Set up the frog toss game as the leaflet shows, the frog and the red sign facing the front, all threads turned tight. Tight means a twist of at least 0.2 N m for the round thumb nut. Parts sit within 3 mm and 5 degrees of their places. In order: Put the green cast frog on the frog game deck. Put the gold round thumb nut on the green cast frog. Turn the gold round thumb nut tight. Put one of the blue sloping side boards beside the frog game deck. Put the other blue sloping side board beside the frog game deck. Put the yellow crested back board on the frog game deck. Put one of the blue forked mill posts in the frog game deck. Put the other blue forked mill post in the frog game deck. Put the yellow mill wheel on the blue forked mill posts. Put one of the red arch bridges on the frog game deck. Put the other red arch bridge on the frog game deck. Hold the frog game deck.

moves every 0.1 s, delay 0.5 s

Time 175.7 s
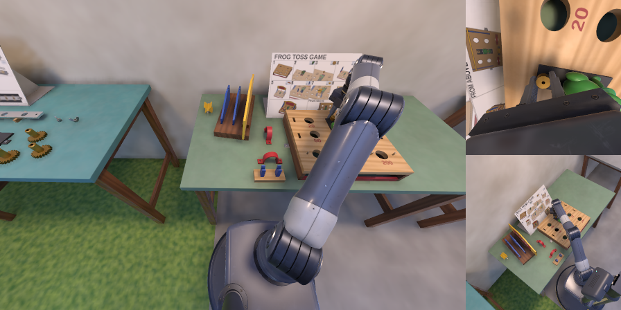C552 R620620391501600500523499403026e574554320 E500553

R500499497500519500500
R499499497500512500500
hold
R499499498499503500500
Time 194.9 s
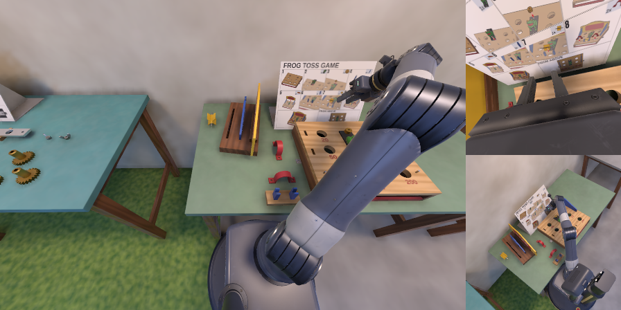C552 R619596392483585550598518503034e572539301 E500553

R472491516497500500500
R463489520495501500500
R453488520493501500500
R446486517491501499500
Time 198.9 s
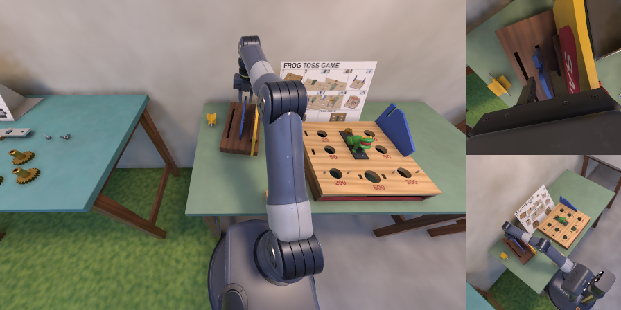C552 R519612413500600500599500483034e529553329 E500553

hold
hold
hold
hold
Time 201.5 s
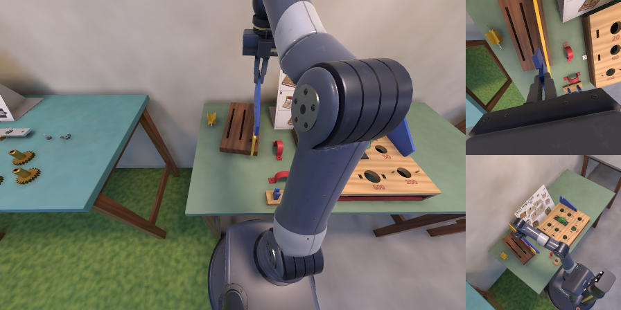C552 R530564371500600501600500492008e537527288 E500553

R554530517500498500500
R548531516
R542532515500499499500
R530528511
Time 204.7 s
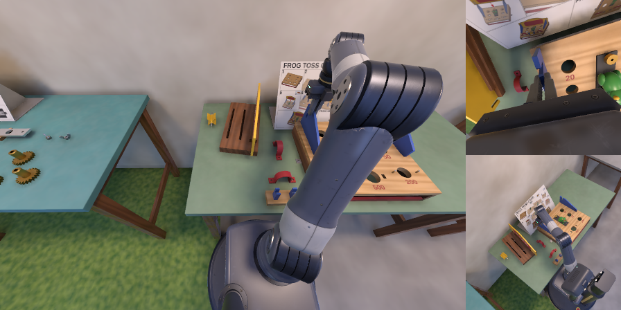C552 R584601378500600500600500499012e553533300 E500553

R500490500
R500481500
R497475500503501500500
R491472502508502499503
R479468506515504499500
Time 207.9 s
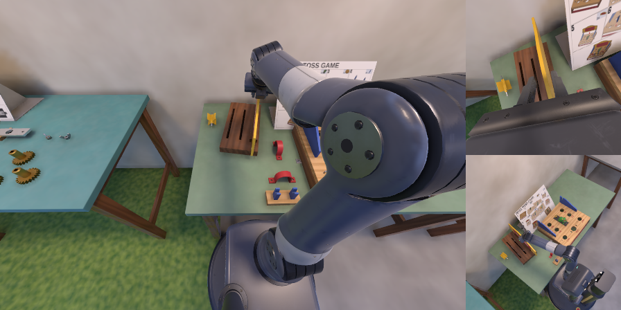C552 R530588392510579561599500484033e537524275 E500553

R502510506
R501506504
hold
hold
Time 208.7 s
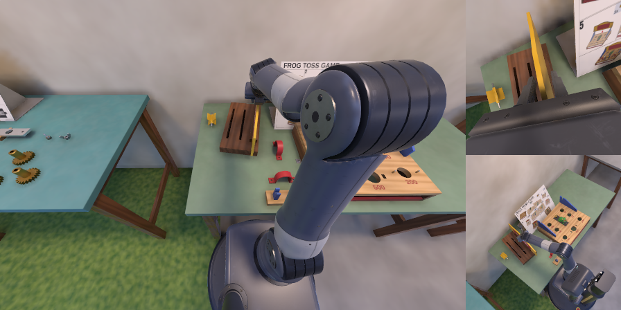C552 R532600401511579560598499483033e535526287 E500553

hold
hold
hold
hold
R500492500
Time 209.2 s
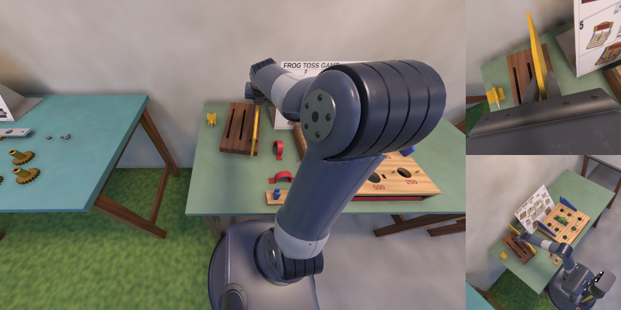C552 R532600401511579560598499483010e535526287 E500553

R500484499
R499479498500499500500
R497477498500497500500
R492473495499493500500
R485468491498489500500
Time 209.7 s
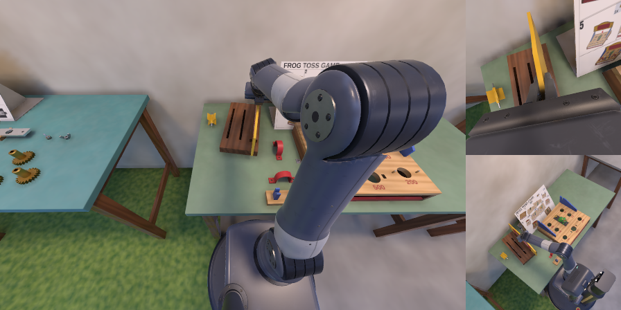C552 R532600401511579560599499483009e535526286 E500553

R477461486498484500500
R470457481497480500500
R465457476496478500500
R461460473496477500500
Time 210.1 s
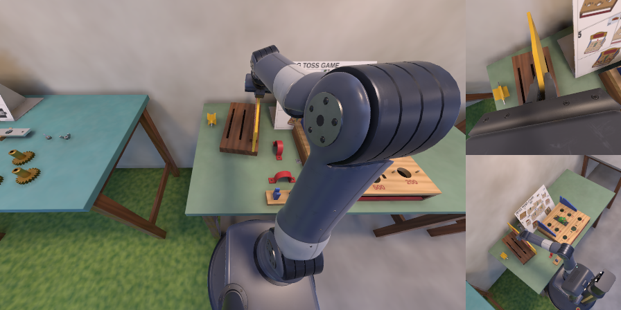C552 R530590400508580560599499488009e536525283 E500553

R458463470496476501500
R457467468496475501500
R460470468495474500500
R465473470495475500500
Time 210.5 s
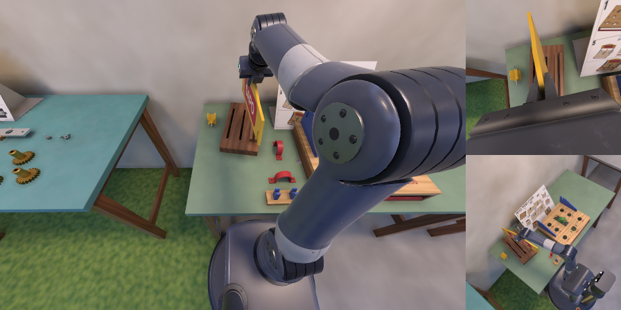C552 R517572392491583555599499517009e536524277 E500553

R473478476497482501500
R482484483499490501500
R491491491
hold
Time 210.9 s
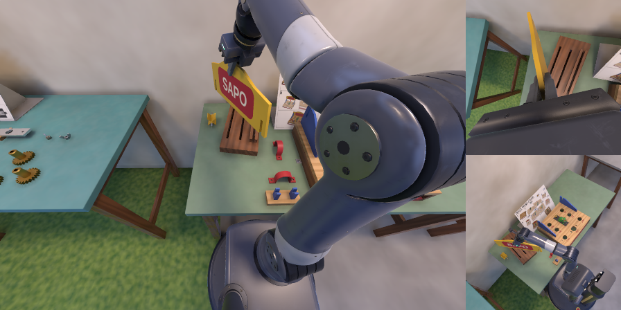C552 R499558379473587542585502552009e535524275 E500553

R501500500499500500500
hold
hold
hold
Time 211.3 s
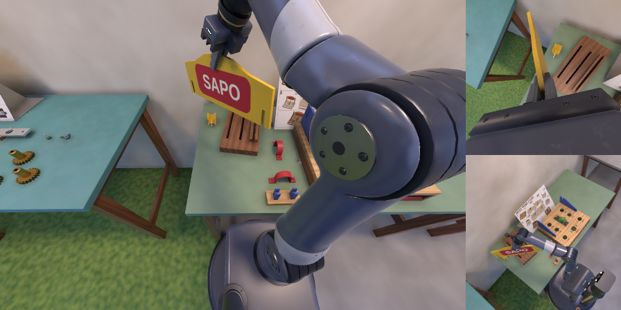C552 R490551372465587534575504566009e534524276 E500553

hold
B500499500
B500494500
B500487500
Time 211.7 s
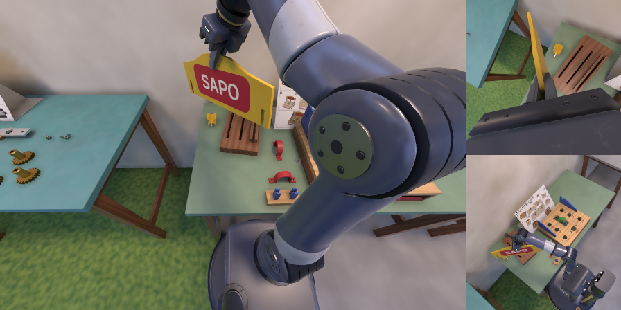C552 R490551372465588533575505566009e534524276 E500553

R503498499 B500480500
B499474500
B499468500
B500463500
B500457500
B499451500
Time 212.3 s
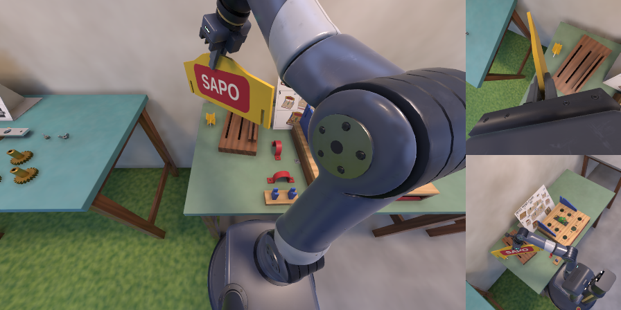C552 R490551372465588533575505566009e536524276 E500553

B499446500
B499442500
B499438500
B499435499
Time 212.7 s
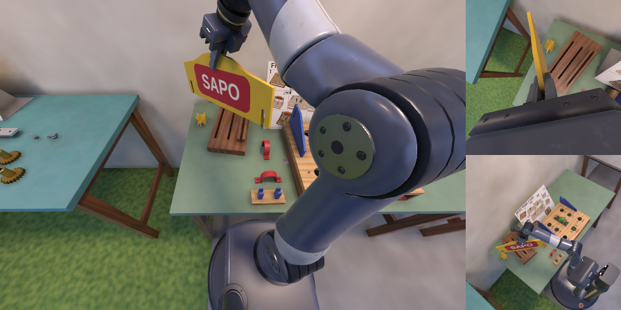C552 R490551372465588533575505566009e537524276 E500553

B499433499
B499431500
B500429500
B500428500
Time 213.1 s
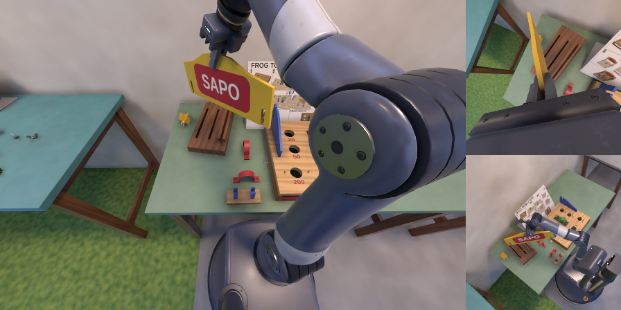C552 R490551372465588533575505566009e538524276 E500553

B499427500
B499427500
B499429500
B499432500
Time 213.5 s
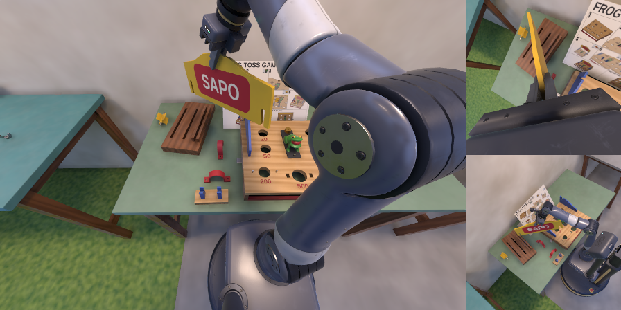C552 R490551372465588533575505566009e538524276 E500553

B499434500
B499436500
B499439500
B499442500
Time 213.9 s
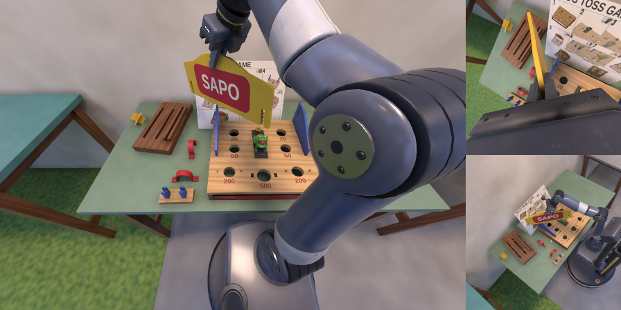C552 R490551372465588533575505566009e538524276 E500553

B499448500
B500452500
B500457500
B499463500
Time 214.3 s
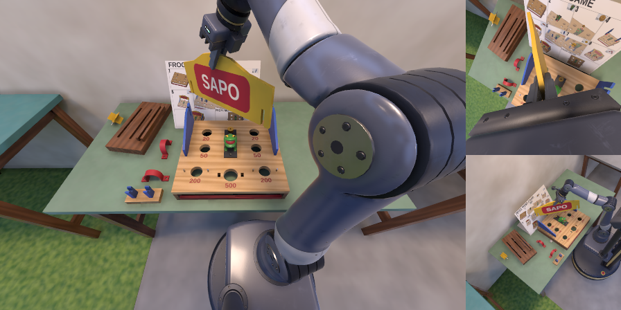C552 R490551372465588533575505566009e538524276 E500553

B499469499
B500475499
B500482500
B500488501
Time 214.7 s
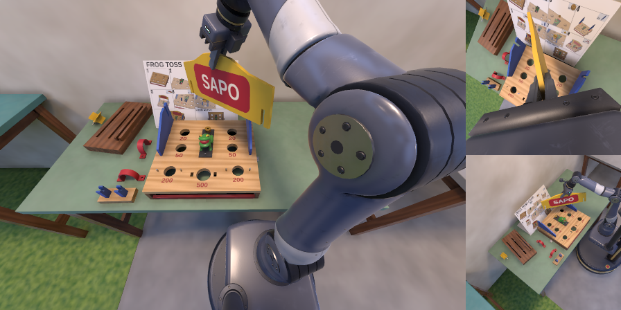C552 R490551372465588533575505566009e536524276 E500553

hold
hold
hold
hold
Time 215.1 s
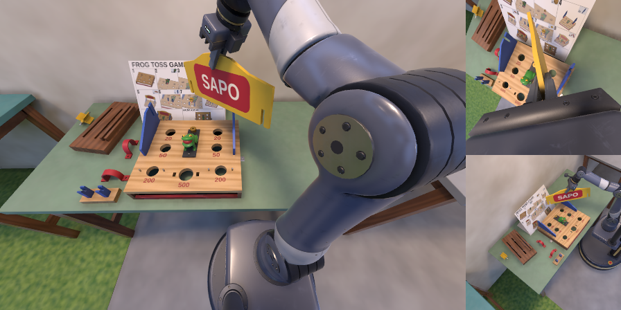C552 R490551372465588533575505566009e535524276 E500553

hold
R493498503500497501500
R483498508501492501500
R472499512503482503500
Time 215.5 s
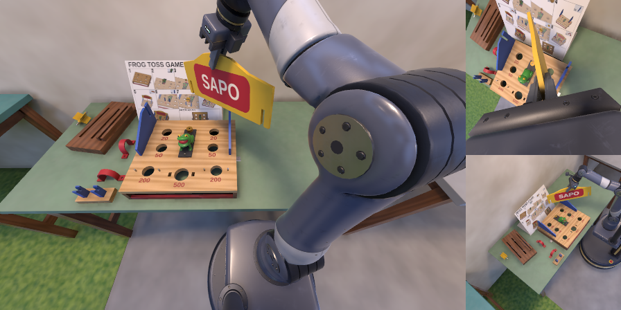C552 R490551372465588533575505566009e534524276 E500553

R464500515504473505500
R459503517504470505500
R455509518504469505500
R455517518504471505500
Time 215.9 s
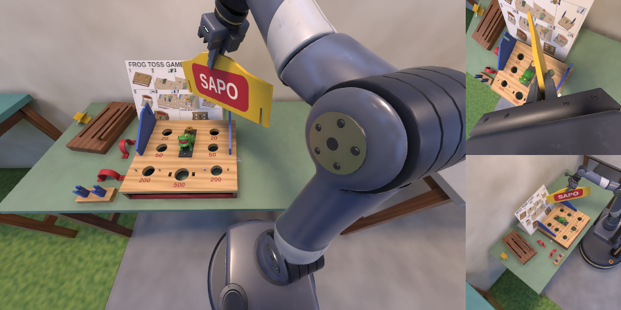C552 R486551374462587531571505571009e533525279 E500553

R460522516504476505500
R470521511503482504500
R480517507502488502500
R489511504501494501500
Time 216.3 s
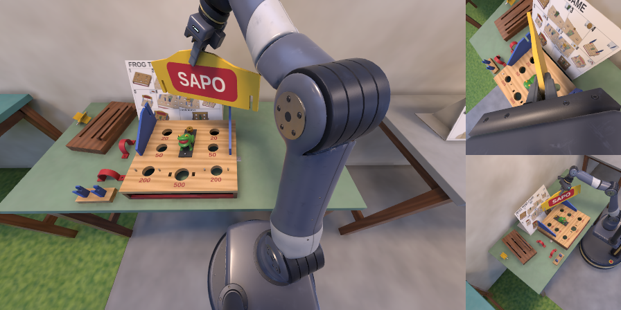C552 R468553382446583516533504594009e526531297 E500553

R496505501500498501500
R500501499500499500500
hold
hold
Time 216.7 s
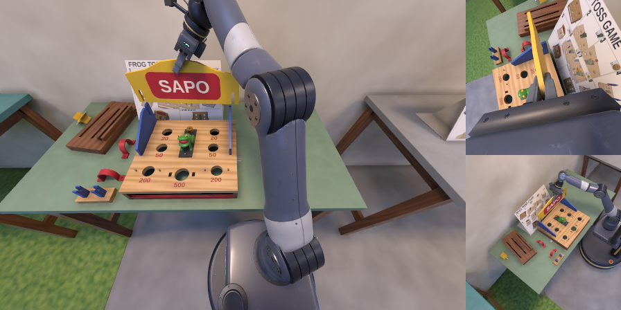C552 R454563388439579502504501600009e519540311 E500553

hold
hold
hold
R502498499
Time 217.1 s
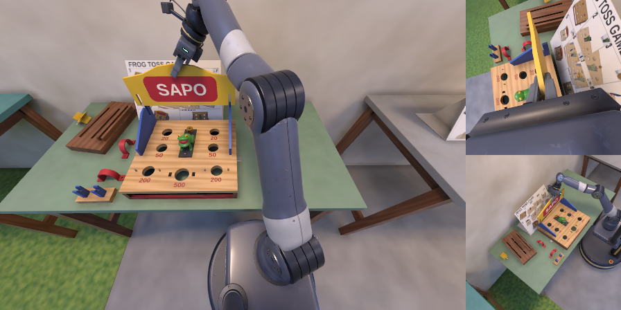C552 R453564389439579500501501600009e518541313 E500553

hold
R502498499
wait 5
R502501500501500501500
R502504501
R502505500
R502505499
R502504499
R502503499
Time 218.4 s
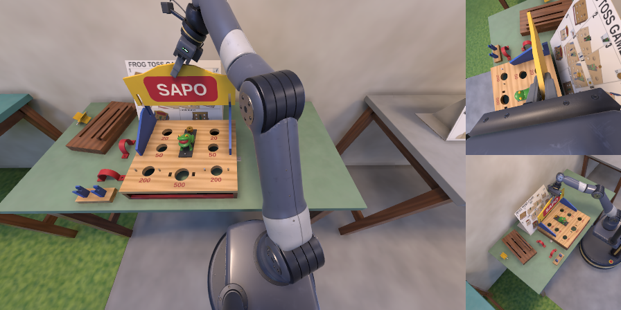C552 R453565389438579501501500600009e518541313 E500553

R501501499
hold
hold
hold
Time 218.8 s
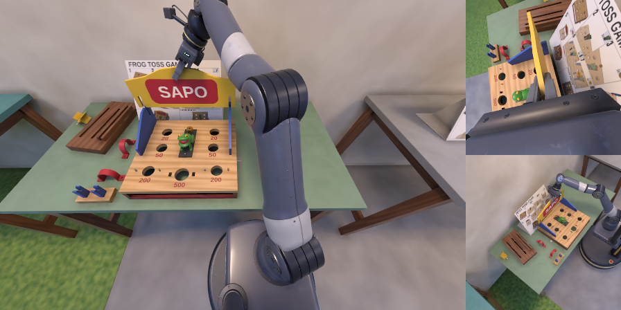C552 R453568389438579501501500600009e519540312 E500553

R501507499
R501517499
R502523499
R502524499
R501525499
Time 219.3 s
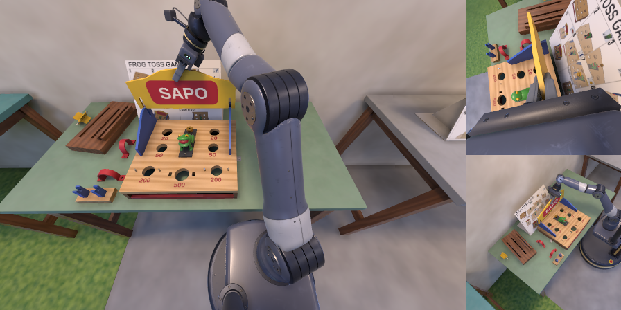C552 R453568389438579501501500600009e519540312 E500553

R501526499
R501524499
R502520499
R501513499
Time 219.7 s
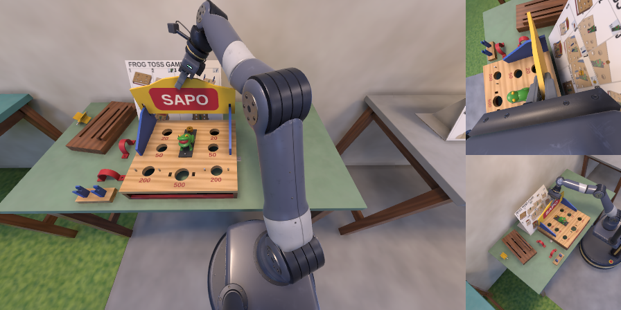C552 R453578389438579501501500600009e520539310 E500553

R501506499
R501501499
hold
hold
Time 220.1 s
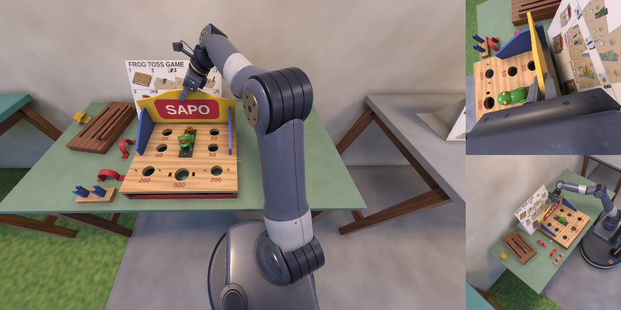C552 R453589389438579501501500600009e520539310 E500553

R501500499500500500514
hold
hold
hold
hold
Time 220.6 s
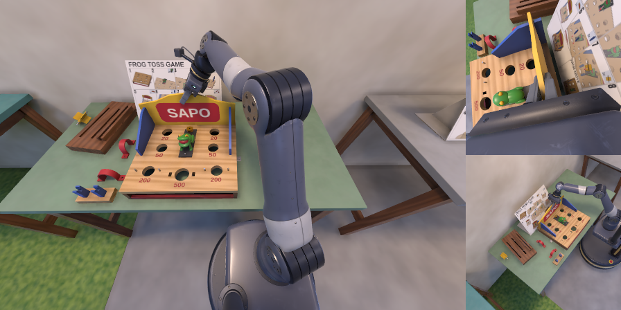C552 R453591389438579501501500600009e519539310 E500553

hold
R506491499
R512482499
R519474500
R520471499
R513473496
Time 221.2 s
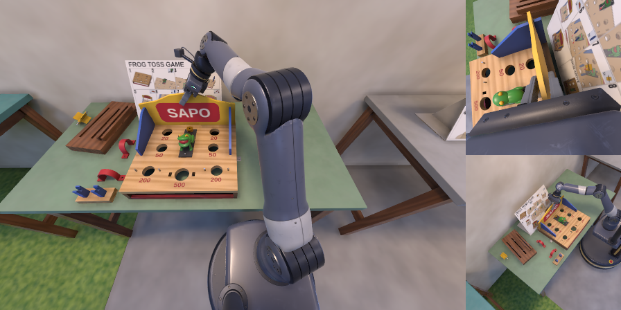C552 R453592389439579501501500600023e519539310 E500553

R502480493
R486483486
R472482479
R461481471
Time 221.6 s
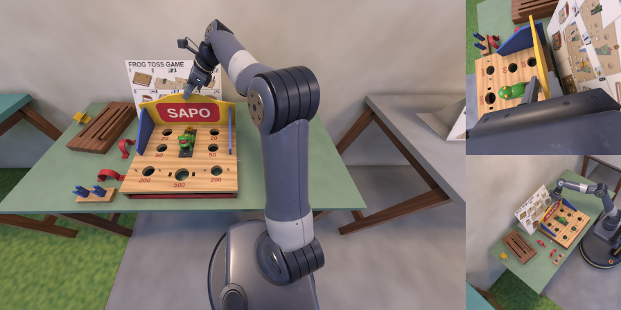C552 R460582389439579501501500600023e522537309 E500553

R454484466500500501506
R449490462
R449498460500499500509
R450509460
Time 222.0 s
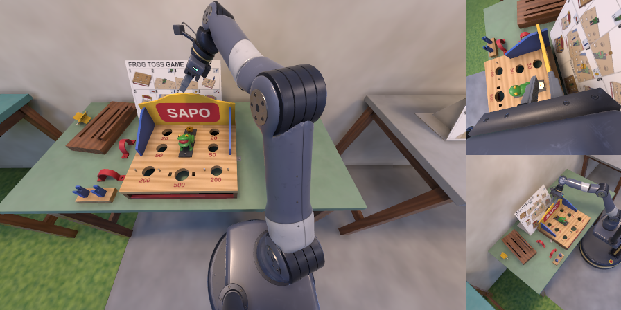C552 R454574384439579501501500600023e521536305 E500553

R453519461500500501504
R457526462500500501500
R459531462500499500503
R462534463
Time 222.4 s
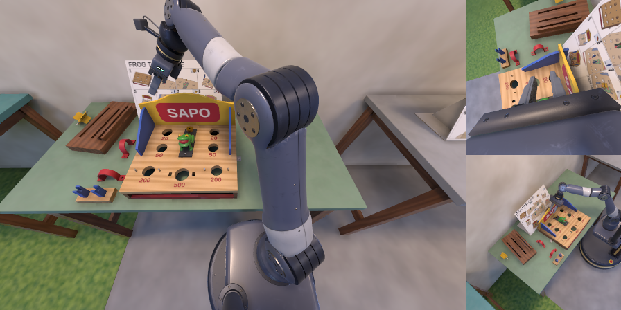C552 R432570369438579501501500600033e514534298 E500553

R464537462500500501504
R465536461
R465536459500500500503
R467535459
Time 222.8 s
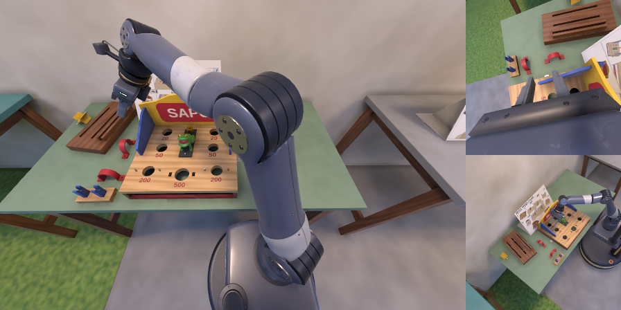C552 R411581352439579500500500600040e507534293 E500553

R467535457
R469532458
R472529460500499501500
R478523468
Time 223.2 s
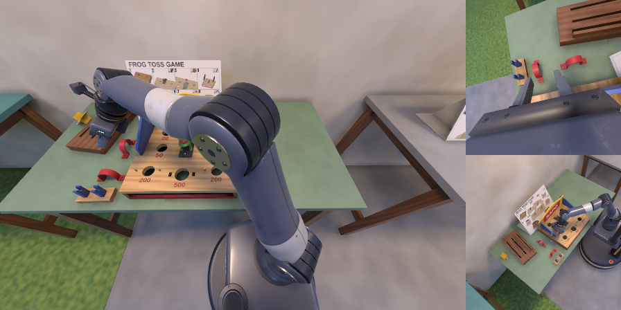C552 R395597336438579500500500600047e499536289 E500553

R484517476
R490509485
R495505493
R499501497
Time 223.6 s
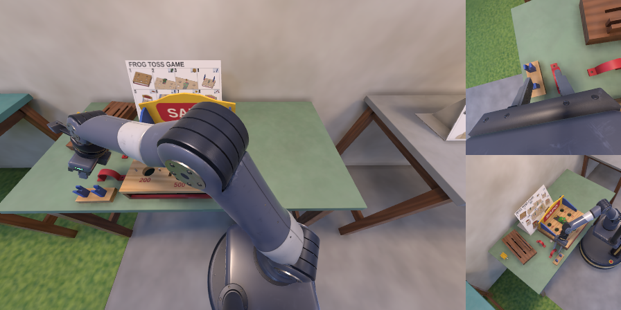C552 R380612318438579500500500600047e490541284 E500553

hold
hold
hold
hold
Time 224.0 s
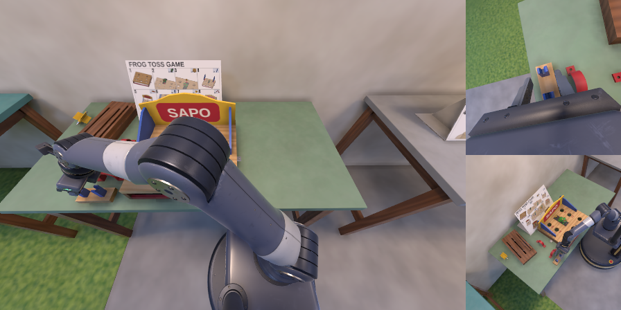C552 R375617311438579500499500600047e485543282 E500553

hold
R500499501
hold
R501500501
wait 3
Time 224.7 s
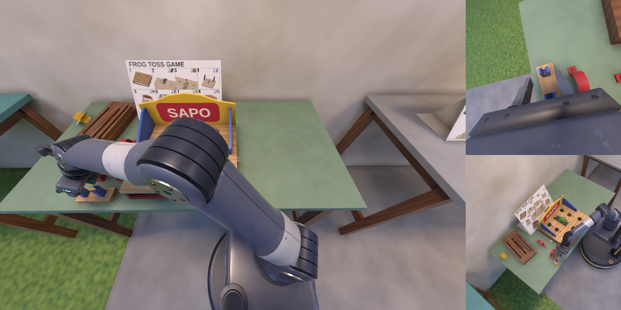C552 R375617311438578500499500600047e485543282 E500553

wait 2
R497504500500500499500
R493510500500501499500
R489517500
R488519500
R489517500
R492512500
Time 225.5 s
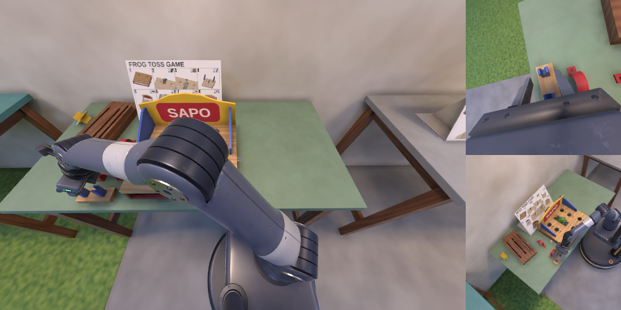C552 R375618311438579500499500600047e484544283 E500553

R495507500
R498505499
hold
hold
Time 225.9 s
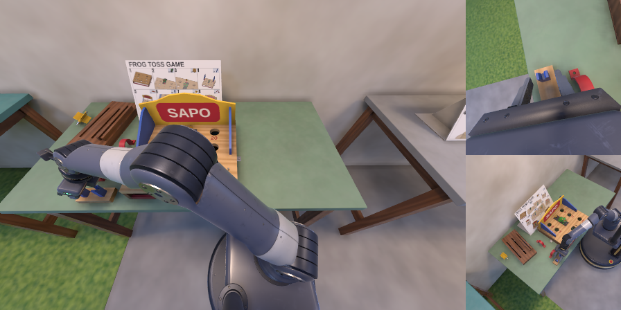C552 R370625311439579500500500600047e479549284 E500553

R500499500500500500460
R500499500500500500460
R501499500500500500460
R501499500500500500462
